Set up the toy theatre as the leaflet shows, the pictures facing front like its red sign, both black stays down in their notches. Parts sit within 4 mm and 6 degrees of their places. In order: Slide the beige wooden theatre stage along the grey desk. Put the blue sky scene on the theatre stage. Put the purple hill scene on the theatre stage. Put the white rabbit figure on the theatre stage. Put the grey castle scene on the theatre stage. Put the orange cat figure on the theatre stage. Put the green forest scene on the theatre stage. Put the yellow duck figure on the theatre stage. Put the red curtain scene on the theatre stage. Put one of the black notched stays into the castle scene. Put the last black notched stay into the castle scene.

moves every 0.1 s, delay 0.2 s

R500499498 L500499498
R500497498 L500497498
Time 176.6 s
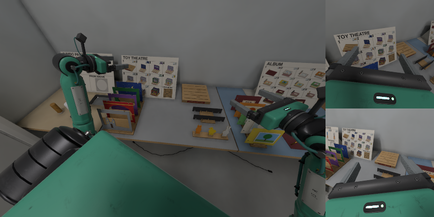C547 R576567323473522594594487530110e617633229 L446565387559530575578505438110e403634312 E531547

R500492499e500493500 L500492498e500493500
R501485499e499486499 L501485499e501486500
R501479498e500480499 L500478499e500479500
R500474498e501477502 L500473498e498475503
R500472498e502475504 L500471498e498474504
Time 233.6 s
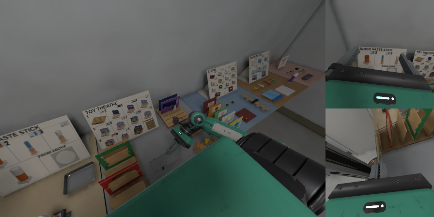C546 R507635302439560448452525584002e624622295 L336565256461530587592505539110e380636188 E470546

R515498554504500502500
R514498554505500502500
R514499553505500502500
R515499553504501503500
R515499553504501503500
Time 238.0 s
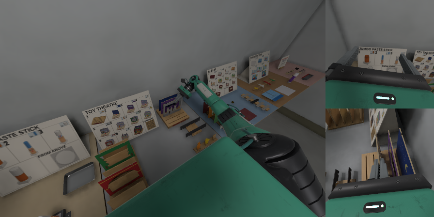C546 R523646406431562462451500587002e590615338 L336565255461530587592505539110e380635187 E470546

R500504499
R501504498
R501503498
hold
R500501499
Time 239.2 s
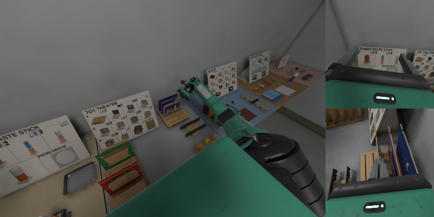C546 R523649406432562462451500587002e590615338 L336565255461530587592505539110e380635187 E470546

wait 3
R501499499500500500518
hold
hold
R503493501
R508484504
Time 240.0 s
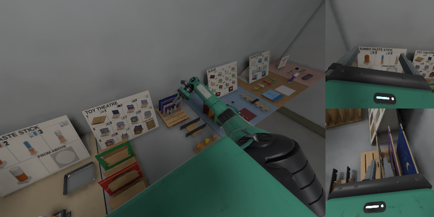C546 R524649406432562462451500587020e589615338 L336565255461530587592505539110e380635187 E470546

R515472507
R521462509500500500503
R521466502500505500500
R517481489500513499503
R513496477500518498500
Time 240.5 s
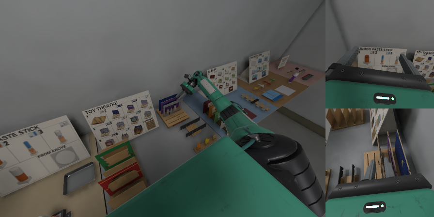C546 R529639409432562462451500587023e592610340 L336565255461530587592505539110e380635187 E470546

R510504472499520498503e543510459
R507508471499520498500
R506510471499520498504
R506510471499520498500
R507510471499520498503
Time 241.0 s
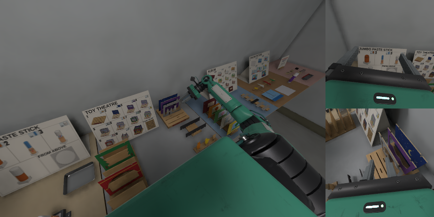C546 R535637398425565486483501598033e612612324 L336565255461530587592505539110e380635187 E470546

R507510470499519498500e527500458
R508509471500519498503e522502458
R508510471500520498500e518503457
R508510470499520498503e515503457
R507511470499520498500e511506457
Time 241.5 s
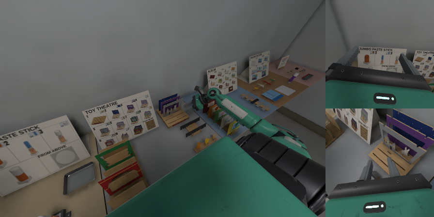C546 R538642383427568512518502598039e629612302 L336565256461530587592505539110e380635187 E470546

R508510470499519498503e507508457
R508510470499519498500e503510456
R508510470499520497503e498514455
R508510470499520497500
R509510470499520497503
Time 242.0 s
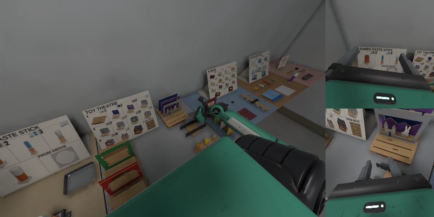C546 R542647369437570533548503588045e634615278 L336565256461530587592505539110e380635187 E470546

R509510470500520498500
R509510469500519498500
R511512466499518498500
R514514464499516498503
R516517464499512498500
